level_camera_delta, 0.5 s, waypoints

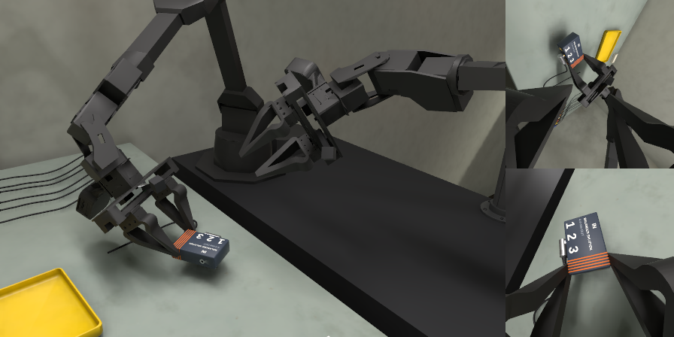R -104 362 567, 60 78 -16, -39 11 -92, 45. L 3 242 580, -83 55 -10, -47 -78 -41, 45. Camera 1257, 0 40 91, 100 0 0

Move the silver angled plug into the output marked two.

R503528497493492503490 L500500500500500500500
